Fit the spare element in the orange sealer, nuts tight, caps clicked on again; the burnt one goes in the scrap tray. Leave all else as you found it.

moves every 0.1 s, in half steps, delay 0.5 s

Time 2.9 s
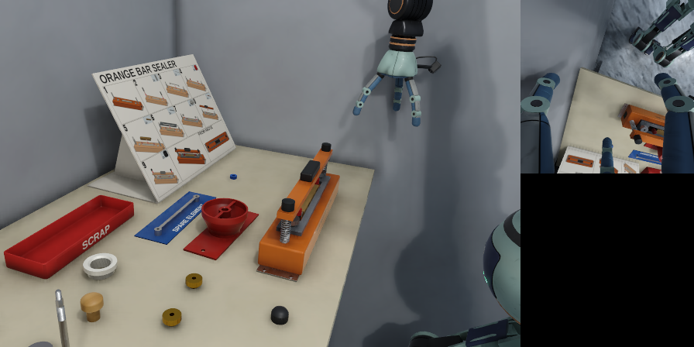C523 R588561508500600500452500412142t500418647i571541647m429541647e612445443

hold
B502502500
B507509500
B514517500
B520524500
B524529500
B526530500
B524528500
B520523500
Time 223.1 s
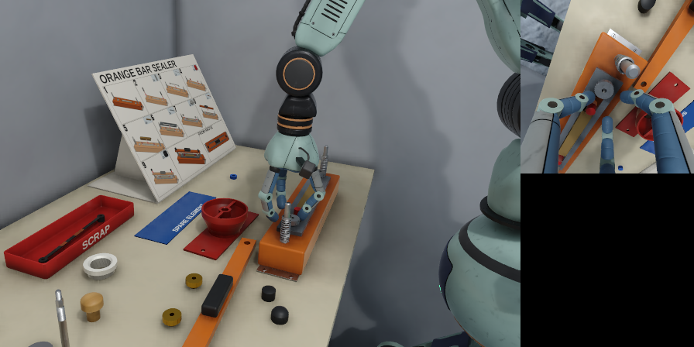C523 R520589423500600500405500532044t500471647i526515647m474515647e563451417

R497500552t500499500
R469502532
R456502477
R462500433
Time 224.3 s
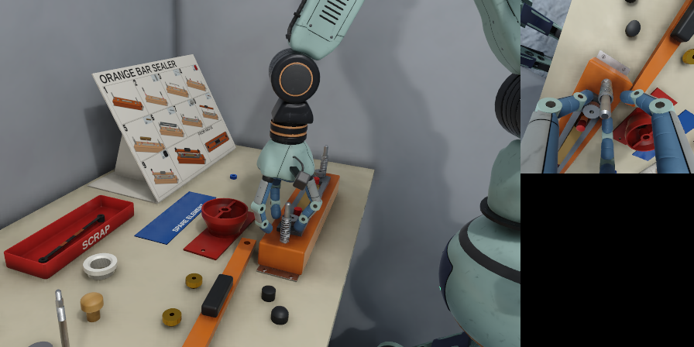C523 R519589413500600501405500532044t500470647i526515647m474515647e562451413

R493498432
R526500465t500514498
R541502507
R528500526t500501500
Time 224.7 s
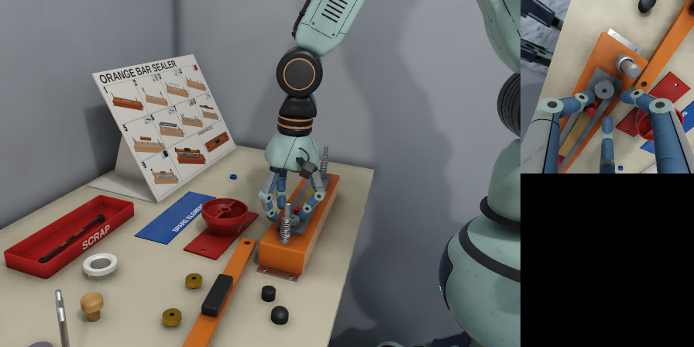C523 R520589423500600500405500532044t500470647i526515647m474515647e563451417

R514500516
hold
hold
hold
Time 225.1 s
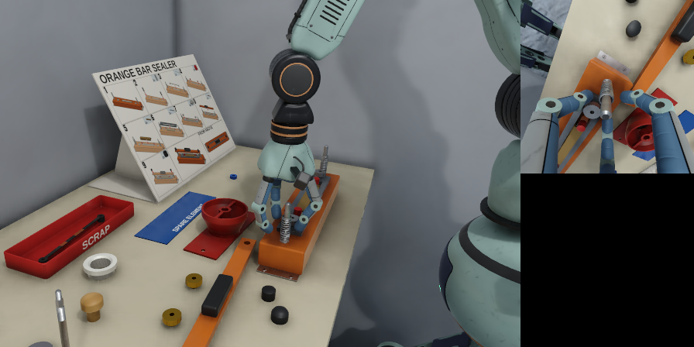C523 R519589413500600501405500532045t500469647i526515647m474515647e562451413

Rt500506500i495497500m505497500
hold
Rt500506500m505497500
Rt500506500i495497500m505497500
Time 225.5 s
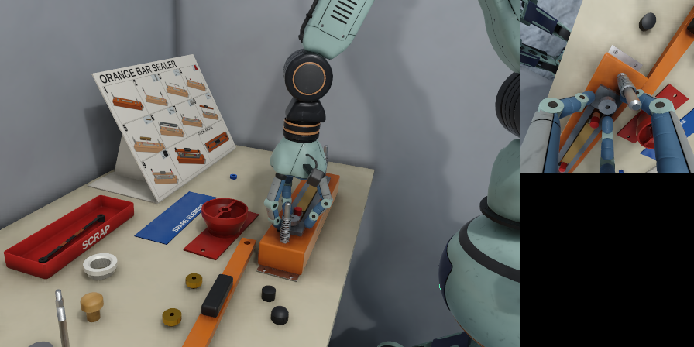C523 R523589417500600500405500532044t500471647i526515647m474515647e564450414

Rt500506500i495497500m505497500
Rt500506500i495497500m505497500
Ri495497500m505497500
Rt500500499i499499500m505497500
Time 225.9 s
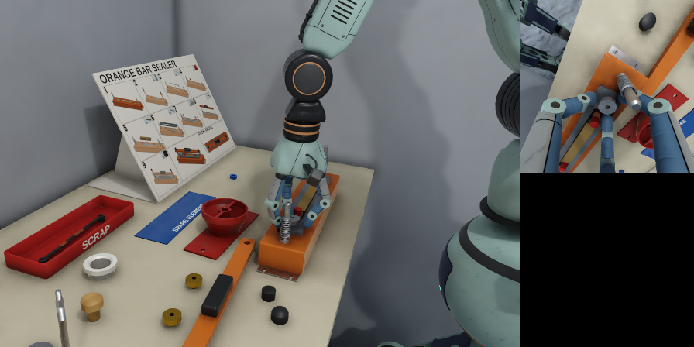C523 R523589417500600500405500532036t500475647i523513647m477514647e564450414

Rt500506497i495496497m505497497
Rt500513494i486492492m513492492
Rt500515493i483490490m515491490
Rt500514494
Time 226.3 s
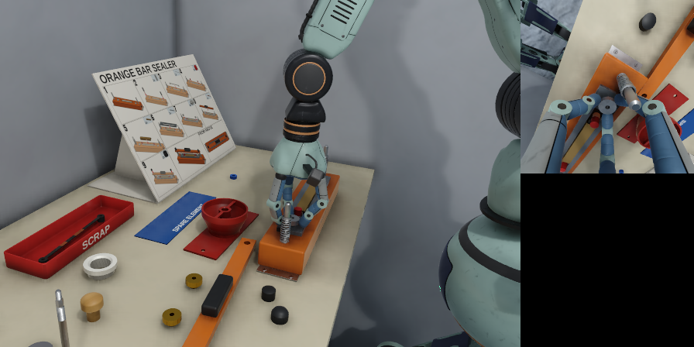C523 R523589417500600500405500532024t500481647i517511647m483510647e564450414

R501498502500502500500i485491492
R501498502500514500500m515492492
R498500501500528500500t500514494i484490491m515491492
R498498501500534500500t500515493i482490490m516490491
R500498500500534500500m516489490
R500500500500536500500t500517491i478491488m517487489
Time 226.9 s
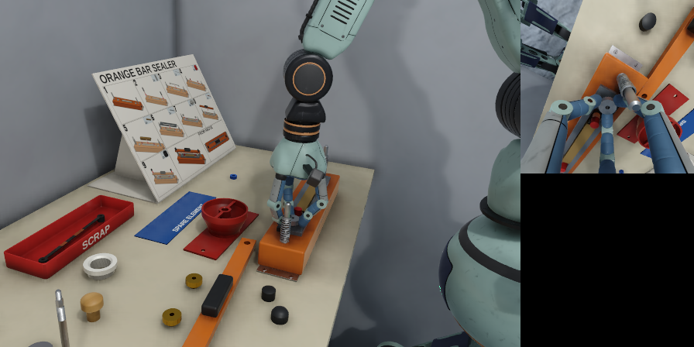C523 R523590417500600500405500532020t500483647i516510646m485509646e564450414

R498498501500536500500t500518491i476491487m517484488
R498498501501534502500i475492487m516483488
R498498501503532501500i474494487m515482488
R498498501502526499500
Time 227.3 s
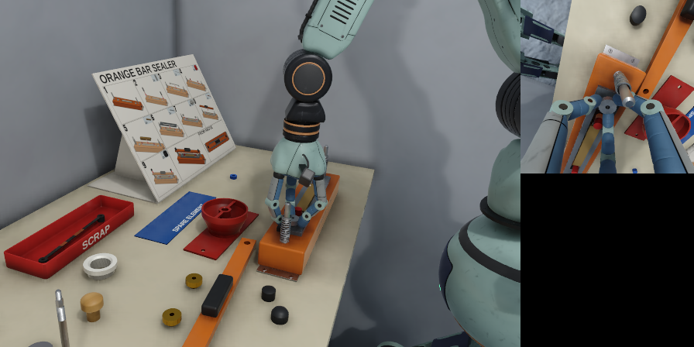C523 R523589417500600500412500548020t500483647i517508646m486510646e564450414

R499500503500516500500i475497487m514479488
R501498502500512500500i475499488
R501498502500512500500i475500488m513477488
R501500502500514500500
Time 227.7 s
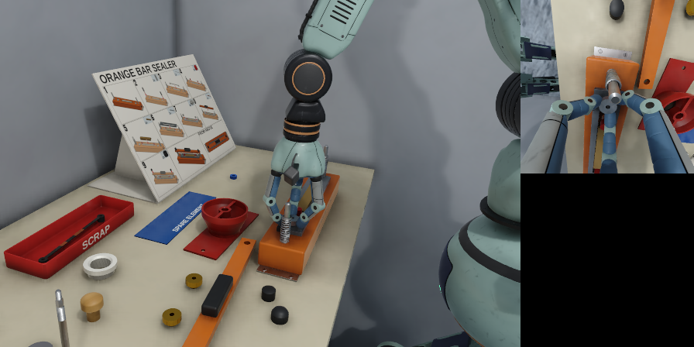C523 R523590417500600500428500569020t500483647i518505646m488512646e564450414

R501498502500512500500t501518491i474501488m513475487
R500500500500500500500
Ri473503487m512474486
hold
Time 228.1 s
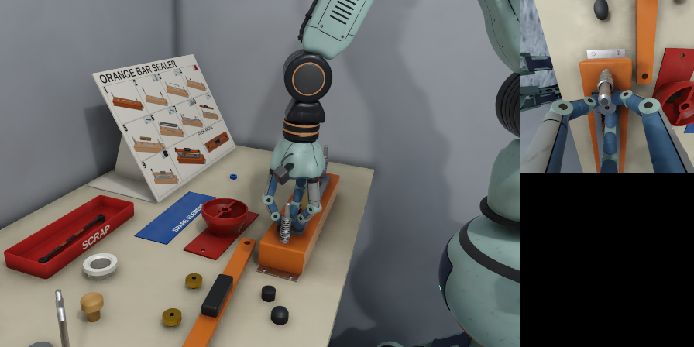C523 R523590417500600500439500579019t500483647i517503646m488513646e564450414

Rt501518491i474503488m513473486
hold
Rt501517491i478499489m516478486
Rt500508497i494494497m508492496
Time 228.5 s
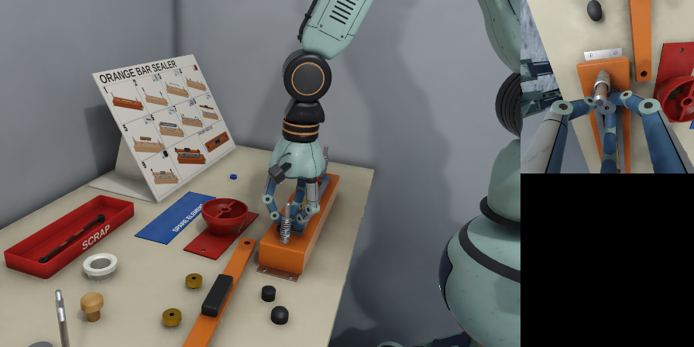C523 R523590416500600500443500582019t500483647i516504646m487513646e564450414

Rt500501499i508493502m499502500
Rt500499499i510495502m497502500
Rt500497499i510497501m495502500
Rt500488499i515502500m487505500
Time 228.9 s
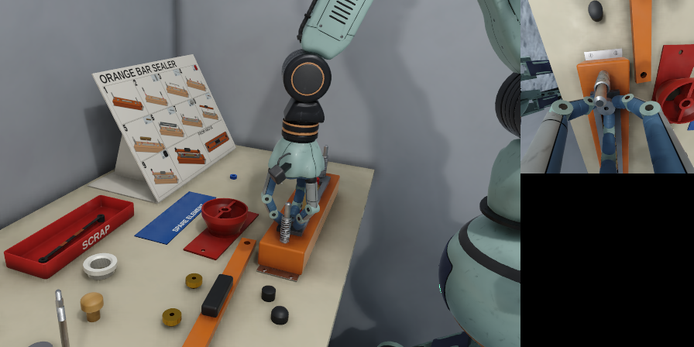C523 R523590416500600500442500582019t500482647i511512645m486511646e564450414

Rt500485500i518504500m482506500
Rt500490500i513504501m480506501
Ri506502501m480506502
R503502503m480506502
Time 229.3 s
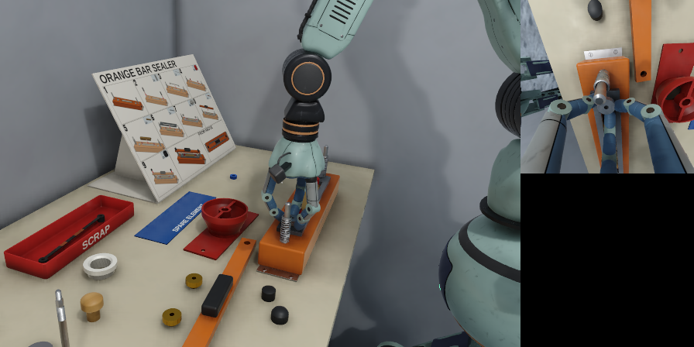C523 R523589417500600500443500582023t500480647i511514646m486513646e564450414

Rm479506503
Ri499501500m479507503
Rm478508504
R503486503m478509504
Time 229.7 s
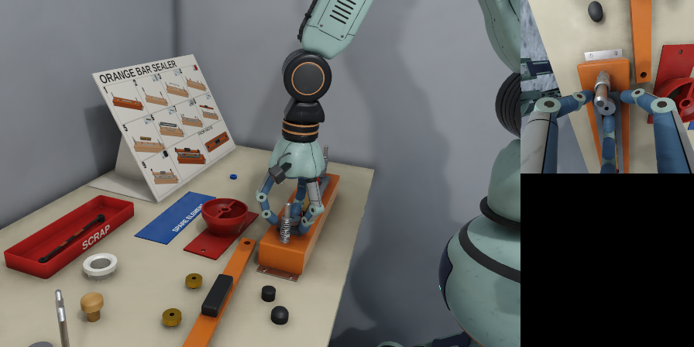C523 R523589416500600500443500582046t500466647i529515646m479515644e564450414

R503460503m477510504
R500436500500496500500m482510503
R492418488500492500500m498503501
R477424470499484498500m513496500
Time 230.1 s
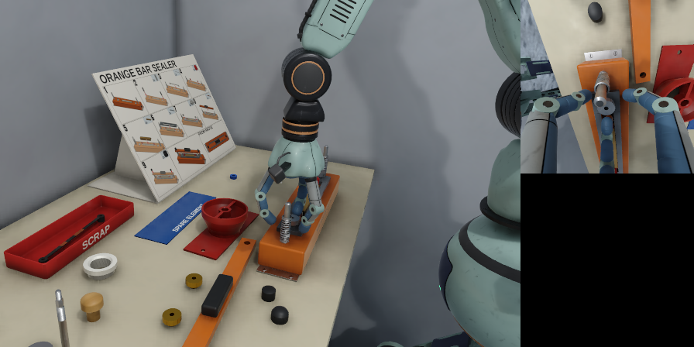C523 R523589416500600501442499582049t500466646i530517647m475514643e564450414

R462448452499476498500m516494499
R451480439500470500500
R447506434498466501500m506497499
R447526434497466499500
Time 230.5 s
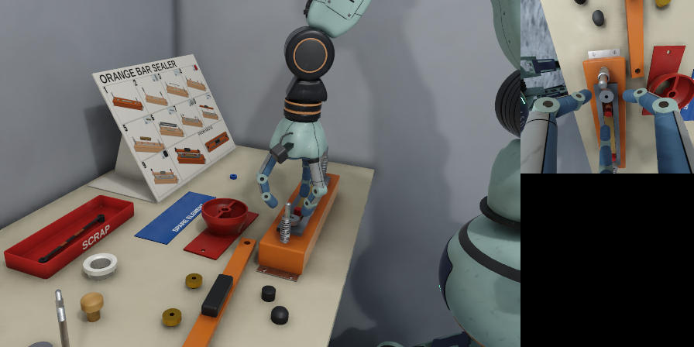C523 R522579416500600501441499581064t500466646i529517647m453523648e571446413

R448540436498466501500
R450550435498466501500m501500500
R452554436498468501500
R454556440499470503500
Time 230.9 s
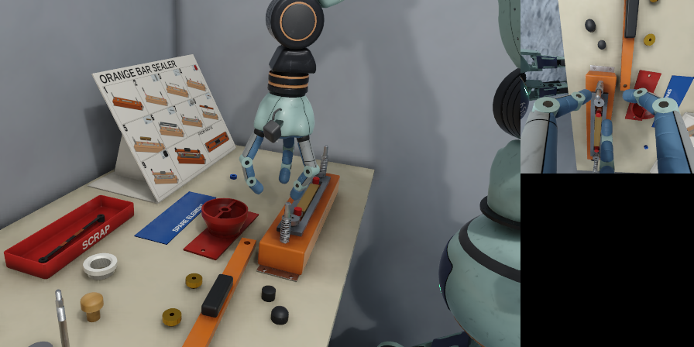C523 R514569405500600501426499568054t500466646i529517647m468518647e576444410

R452560441499470503500
R461552450498474501500
R472542463498480501500
R484524478499488503500
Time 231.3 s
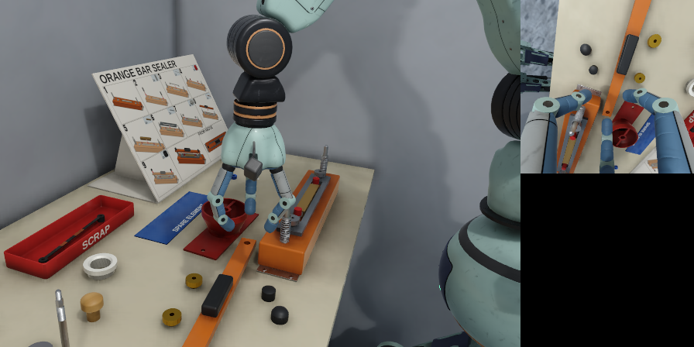C523 R503578390501600500412501547053t500466646i529517647m470517647e562451404

R494508494
hold
hold
R500500500
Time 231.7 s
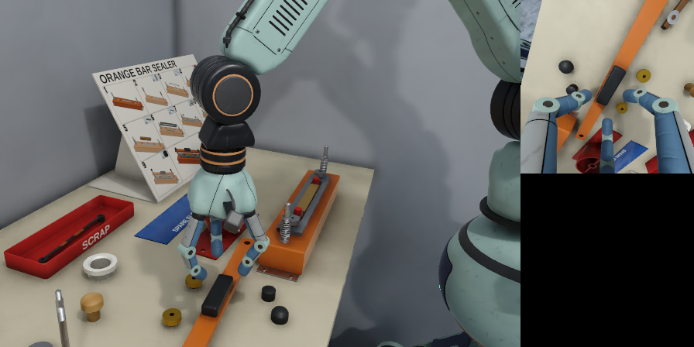C523 R494590378501600500404501527052t500466646i529517647m470517647e549461397

hold
hold
R501518497
R501534497501500497500
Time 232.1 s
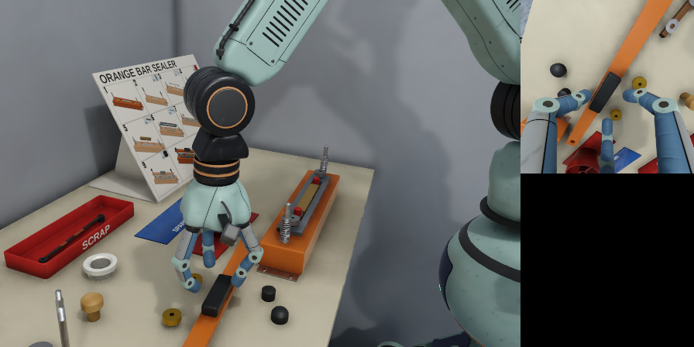C523 R492592376500600500403500524052t500466646i529517647m470517647e546464396

R501540497
R501536497
R501532497
R502526499
R500516500
hold
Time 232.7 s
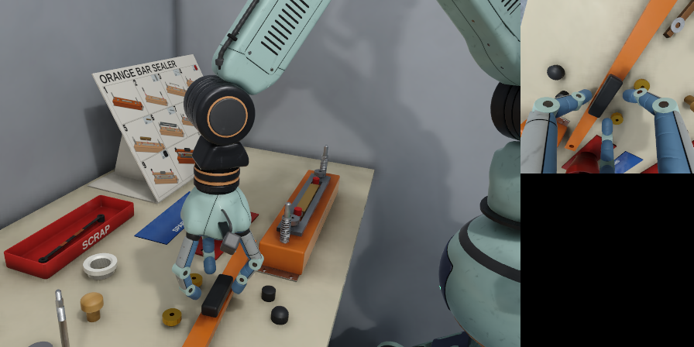C523 R493596376501600500403500524052t500466646i529517647m470517647e544466395

hold
hold
Rt500504502i496497500m505497500
hold
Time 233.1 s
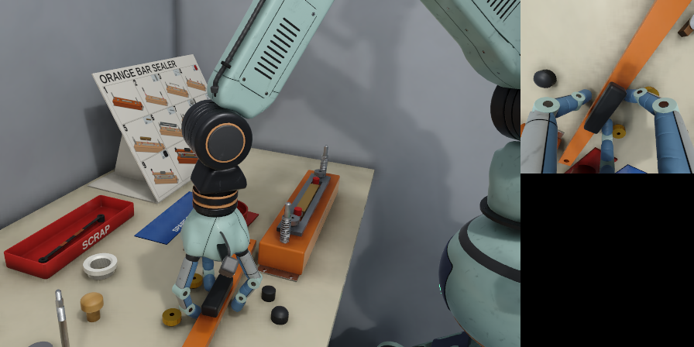C523 R493603375501600500403501524052t500466646i529517647m470517647e540470394

Rt500504502i496497500m505497500
Rt500506500i495497500m505497499
Rt500507500m505496499
Rt500508499i496497500m505496499
Rt500508499i496496500m505495499
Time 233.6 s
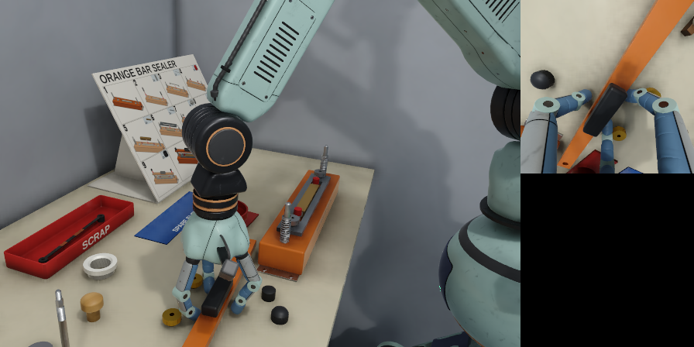C523 R493604375501600500403501524051t500467647i529517647m471517647e540471394

Rt500509498i496495499m504494499
Rt500511497i495494498m504493498
Rt500512496i497494498m503492498
hold
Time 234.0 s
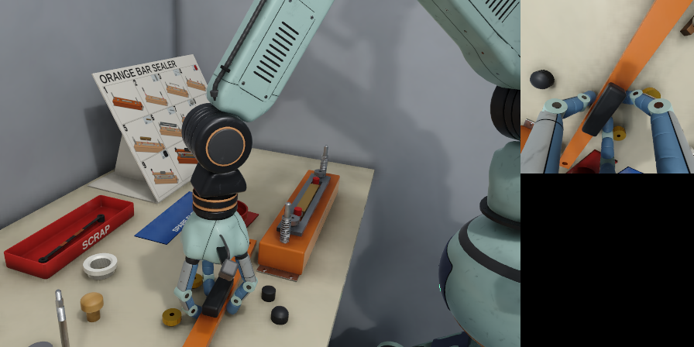C523 R493604375501600500403501524039t500473649i524515647m476514647e540471394

hold
R500494500
R500488500
R500478500
R500470500
R500466500
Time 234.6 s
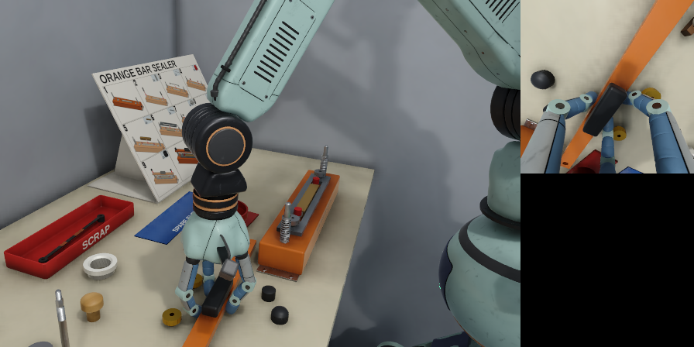C523 R493604375501600500403501524037t500475649i523514648m477514647e540471394

R500472500
hold
R499496498
hold
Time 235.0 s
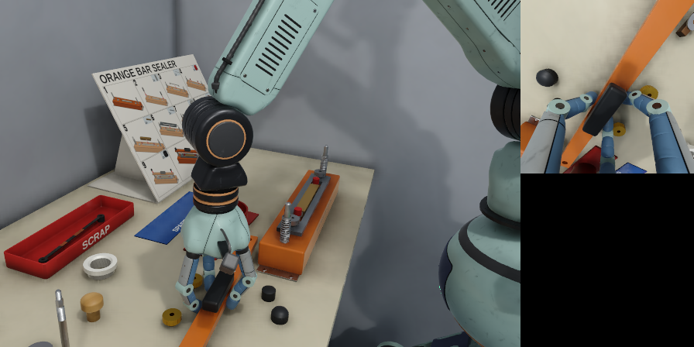C523 R493601376501600500403501524037t500475649i523515648m477514647e541469394

hold
R502470506
R507442513
R517426530
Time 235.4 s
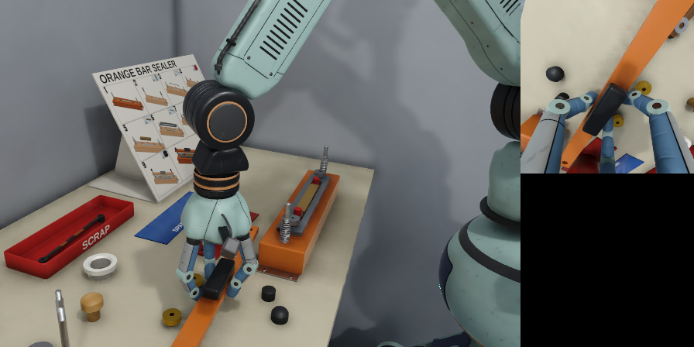C523 R493596376501600500403501524037t500475649i523515648m477514647e544466395

R527422548
R535428564499502498500
R542442572501504497500
R545452580
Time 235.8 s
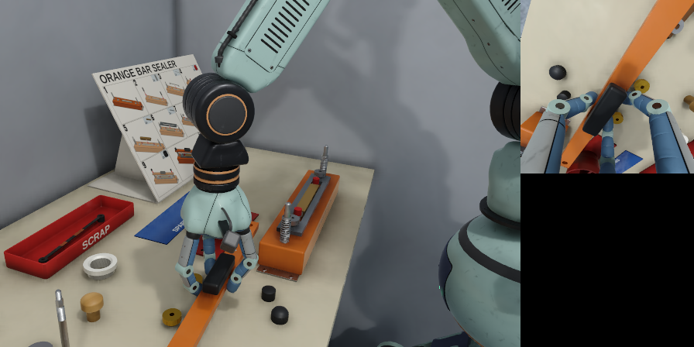C523 R493592376501600500403500524037t500475649i523515648m477514647e545465395

R548456583501502497500
R549464585499504498500
R547470585499504498500
R548474589501504497500
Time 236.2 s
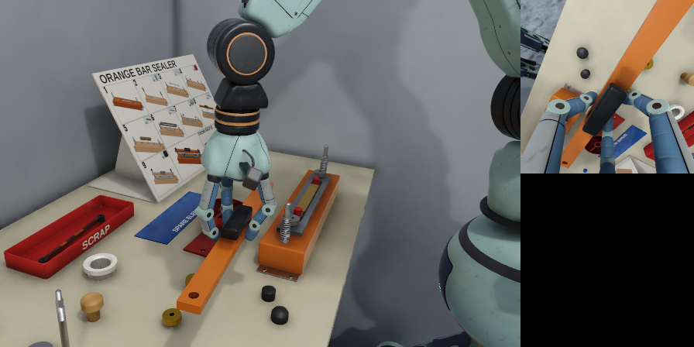C523 R499577388501600500403501525037t500475649i523515648m477514647e557454402

R550478588
R550482588501502497500
R550488588501504497500
R550496588501504497500
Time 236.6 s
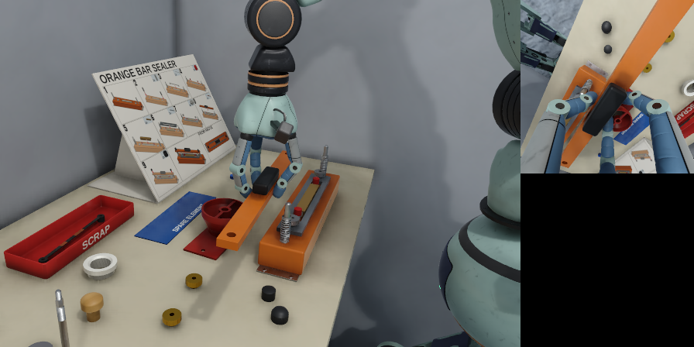C523 R510568406501600499404501527037t500475649i523515648m477514647e570446409

R547504587501504497500
R541518575
R534532560
R519538536
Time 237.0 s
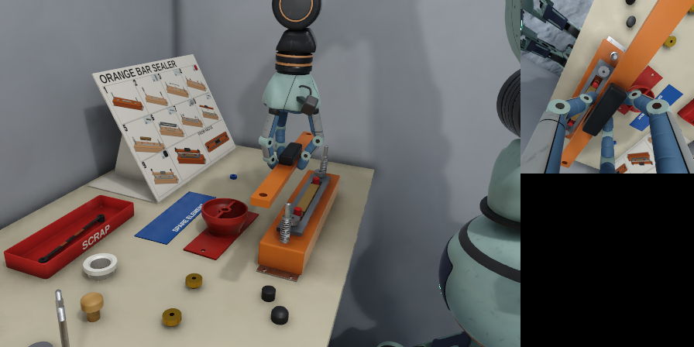C523 R520564426502600499404502529037t500475649i523515648m477514647e581442413

R506534511
R500520500
hold
hold
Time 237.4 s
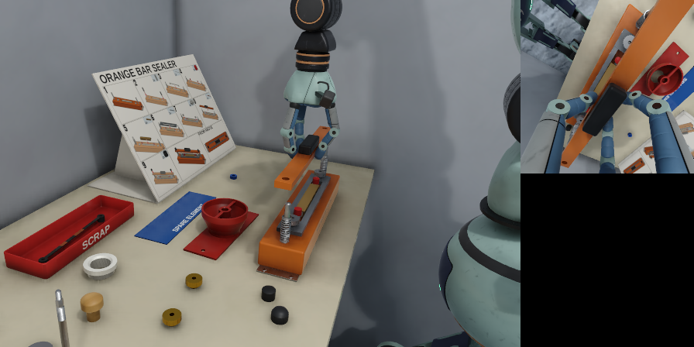C523 R530567443503600499405503531037t500475649i523515648m477514647e584442416

hold
hold
R502500499500502500500
R503504497499502498500
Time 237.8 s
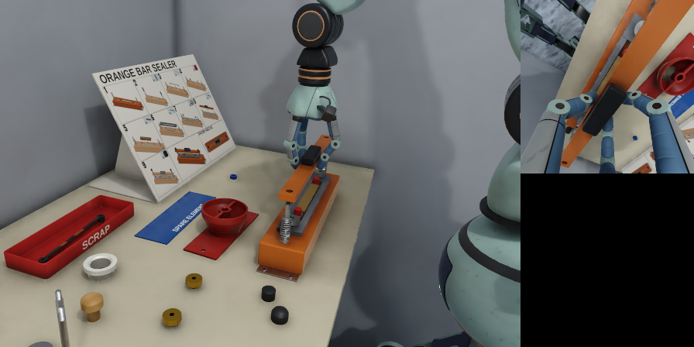C523 R531573446503600500405503531037t500475649i523515648m477514647e579444420

R501508497
R500508500
R500508500
R500508500
R500508500
R500508500
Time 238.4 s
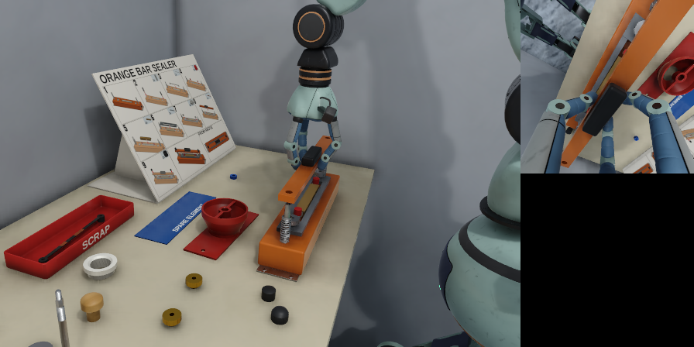C523 R532573446504600500405503532037t500475649i523515648m477514647e579444420

R500508500
R500508500
R500508500
R500508500
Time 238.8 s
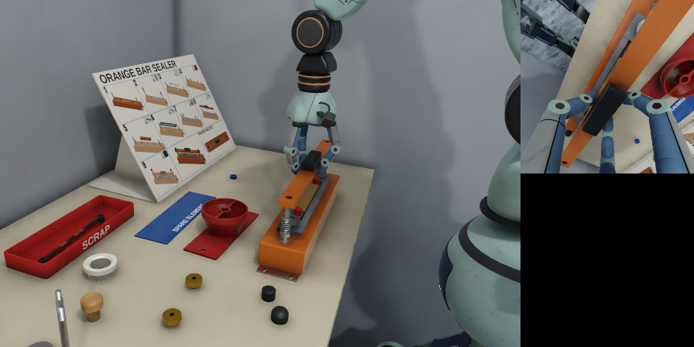C523 R532575446504600499405504532037t500475649i523515648m477514647e577445421

R500508500
R500506500
R500508500
R500508500
